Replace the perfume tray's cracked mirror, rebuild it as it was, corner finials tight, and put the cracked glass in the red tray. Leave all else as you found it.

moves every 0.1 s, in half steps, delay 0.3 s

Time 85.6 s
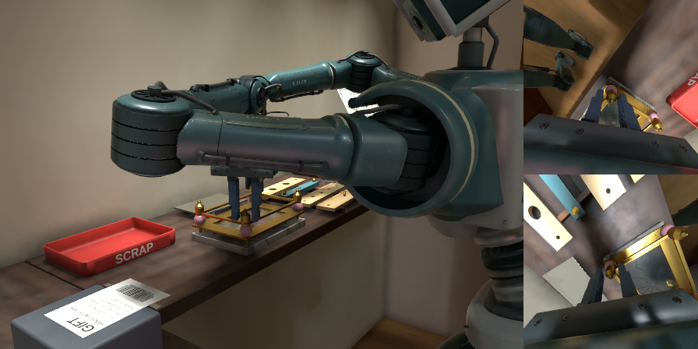C513 R499573510501600500537500407026e563509547 L495571458500600500410500544027e472521387

R500500500500612502500 L500500500498612502500e498504502
R500500500500610500500 L500500500500612502500
R500500500500602500483 L500500500500602500483
R500500500500552500500 L500500500500550500500
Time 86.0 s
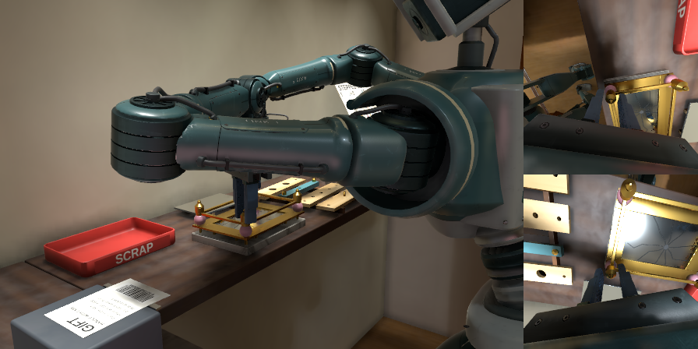C513 R499573510500600500459500409026e564505546 L495572458500600500468500595027e472523388

R500500500500492500500 L500500500500492500500
R500500500500438500500 L500500502500438500500e500492498
R500500500500406500500 L500500500500406500500
R500500500500390500500 L500500500502392500500
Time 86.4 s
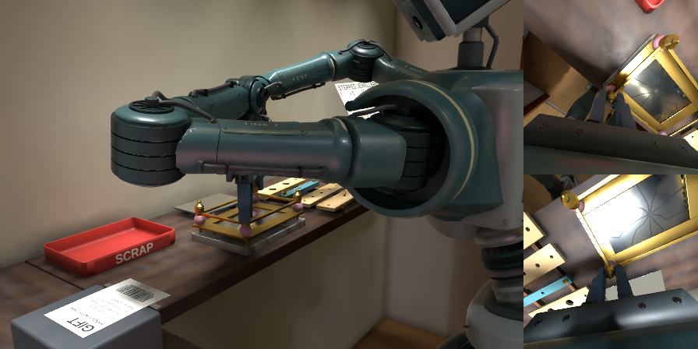C513 R499573510500600500428500431017e564503545 L495572458500600500506500600017e472524387

R500500500500388500500e498514504 L500500500502390498500e502490498
R500500500500388500500 L500500500502388498500
R500500500500390500500 L500500500502388500500
R500500500500390500500 L500500500500390500500
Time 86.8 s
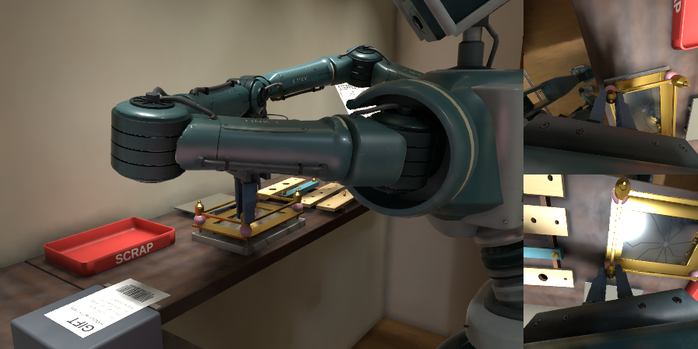C513 R499573510500600500492500400017e564507547 L495572458500600500439500579017e472522387

R500500500500388500500 L500500500500390498500e502488502
R500500500500388500500 L500500500502388498500
R500500500500390500500 L500500500502388498500
R500500500500388500500 L502500500502388498500
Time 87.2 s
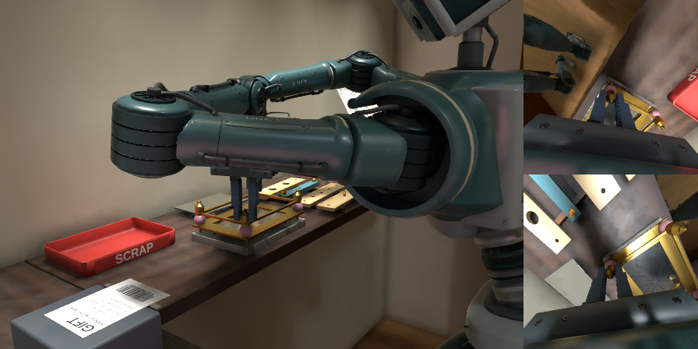C513 R499573510500600500566500425017e564510548 L495572458500600500401500512017e472521387

R500500500500388500500e500506502 L502500500500390498500
R502500500500388500500 L502500500500388498500
R502500500500390500500 L502500500502388498500e504486498
R502500500500390500500 L502500500502388498500
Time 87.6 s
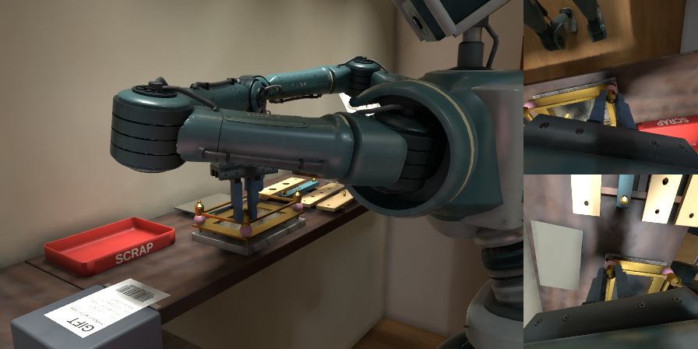C513 R498573510501600500600499495017e563513549 L495572458500600500422500437017e472520387

R500500500500388500500 L502500500502388498500
R502502500500388500500 L502500500502388498500
R502502500500390500500 L502500500500390498500
R502500500500388500500 L502500502500390498500e502488502
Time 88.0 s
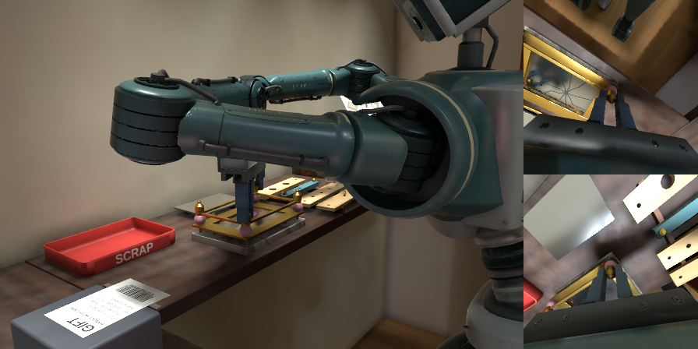C513 R498573510500600500574500567017e563516549 L495572458500600500491500400017e473518387

R502500500502394498500 L502500502500396500500
R502498502502434498500 L502498502502434500500
R502496502500474500500 L502496502502474500500
hold
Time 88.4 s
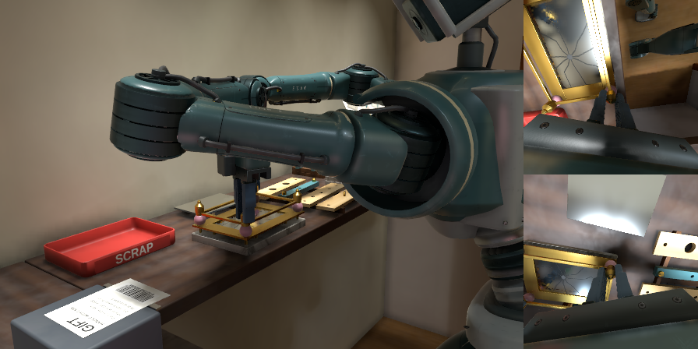C513 R498573510500600500505500600017e563518550 L495572458500600500564500423017e473516387

L502498502500500500500
hold
hold
R502482500 L502480502
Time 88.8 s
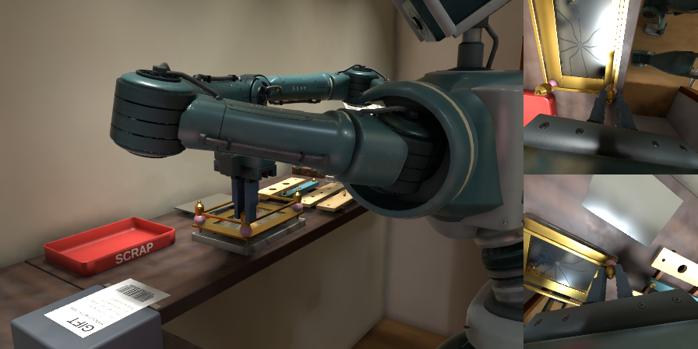C513 R498572510500600500493500600017e563519550 L495571458500600500573500431017e473516387

R502466502500508498500 L500464500500508500500
R505470511500536500500 L493468489500534500500
R507492523500568500500e513482509 L483490478500566500500
R507512531500590500500 L477512470500588500500
R508520533500598500500 L477524470500598502500
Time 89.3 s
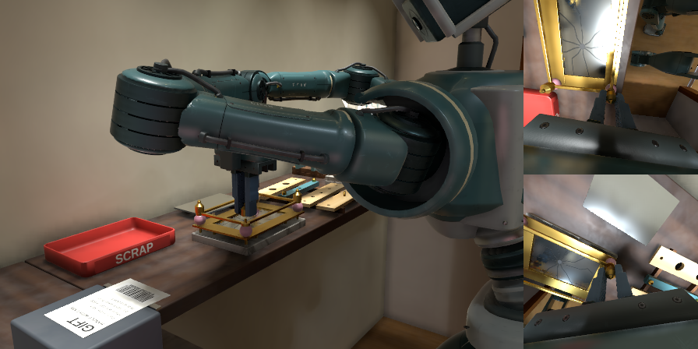C513 R499568510500600500498500600017e563516550 L495567458500600500569500428017e474515386

R508526533500600500500 L476530468498602502500e510522461
R508530533500598500500 L476532468498600502500
R509538531500596500500 L476538468498600500500
R507548527500586500500 L479546470498592500500
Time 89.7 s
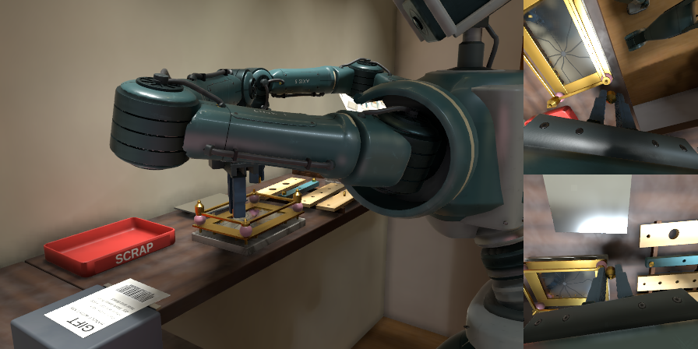C513 R500570517500600500558500582017e567515553 L491569452500600501514501401017e475520378

R504556520500556500500 L486554479500564500500
R503560508500524500500 L493558491500532502500
R500548502 L498550498
R500532500 L500532500500502500500
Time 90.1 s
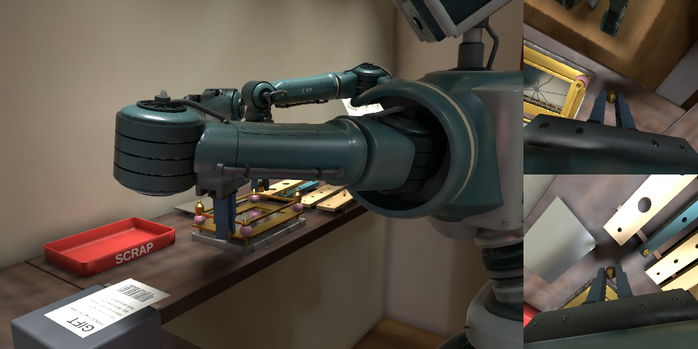C513 R502579523501600500595499531017e569519556 L486578446500600500449500414017e478525371

R500514500 L500514500
L500504500
hold
L500502500
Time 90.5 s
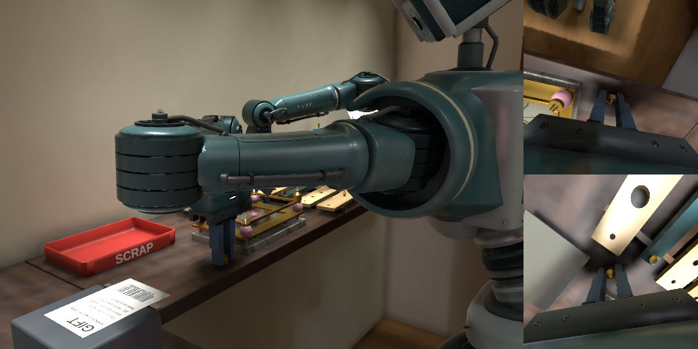C513 R502588523501600500597499526017e569523556 L486587445500600500442500418017e478528371

R500502500500500500515 L500502500500500500515
hold
hold
hold
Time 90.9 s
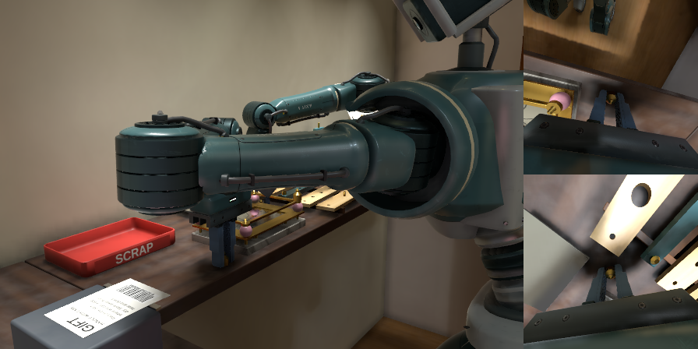C513 R502588523500600500597500526022e569523556 L486587445500600500442500418022e478528371

R500496500 L500496500
R500480500 L500480500
R500462500500502500500 L498460500500502500500
R502444498500510500500 L498444504500514500500e500476502
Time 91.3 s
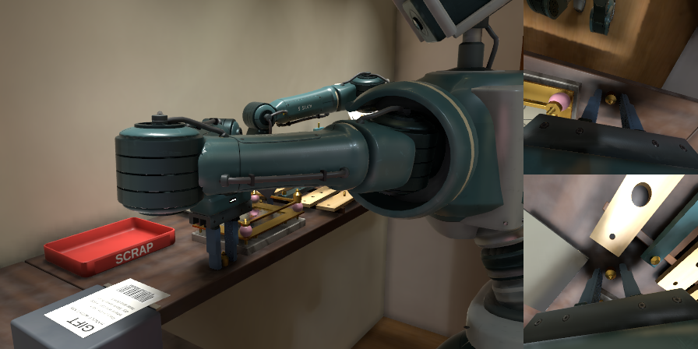C513 R502588523500600500597500526032e569523556 L486587445500600500442500418032e478528371

R503440494500524500500 L497440508500530500500
R510454483500556500500e506462495 L494454517498562500500
R515472474500586500500 L489472525498592500500
R519482470500602500500 L485484530500606500500
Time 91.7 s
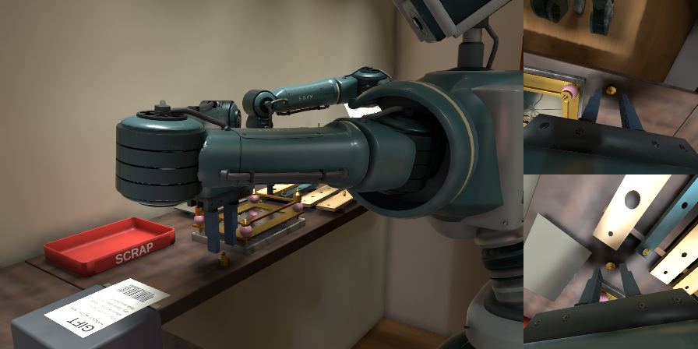C513 R502578523500600500598500518032e570518556 L485576446500600501434500425032e478524371

R521486470500608500500 L485488530500612500500
R521488468500608500500 L487488530500612502500e489494529
R519488470500606500500 L487488532500612502500e489492531
R519488470500608500500 L487488532500610502500e491490529
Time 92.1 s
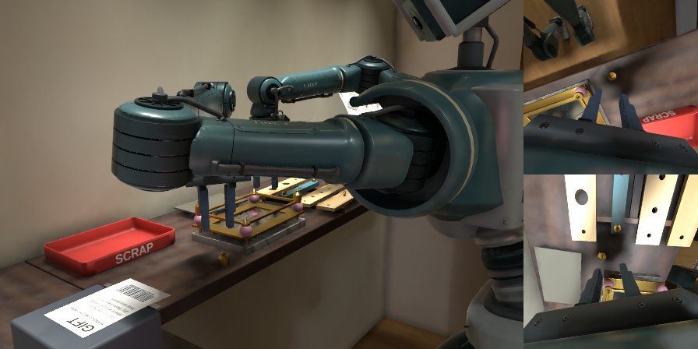C513 R506573517500600500588500452032e571512555 L483572452501600500401501486032e475523377

R519488470500608500500 L487490530500610502500
R521488468500608500500 L487488530500612502500
R521486468500608500500e504462485 L485488530500612502500
R521488470500606500500e504460483 L485488530498610502500
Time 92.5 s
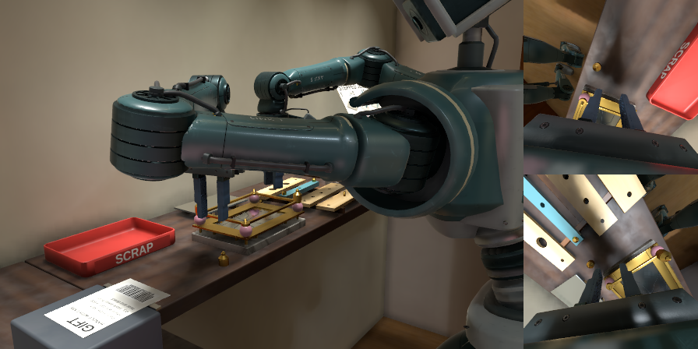C513 R510571511500600501530501405032e572506553 L480569458500600500421500561032e473521383

R519488470500606500500e504462483 L487488530498610502500
R519488470498606500500e504464481 L487488532500612500500
R519486468498608500500 L487488530500612500500
R521488468500608500500 L487488530500612502500
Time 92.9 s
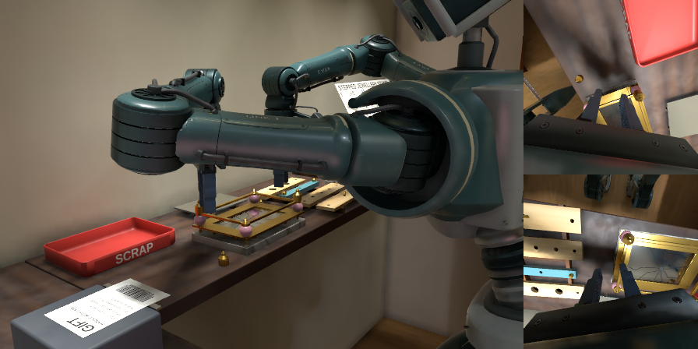C513 R515568504500600501455501410032e572498550 L477567464500600500488500599032e471521390

R521488470500606500500 L487488530500610502500
R519490472500602500500 L487490530500606502500e497496528
R517492474500594500500 L487494528500598500500
R512504479500570500500 L490504519500576500500
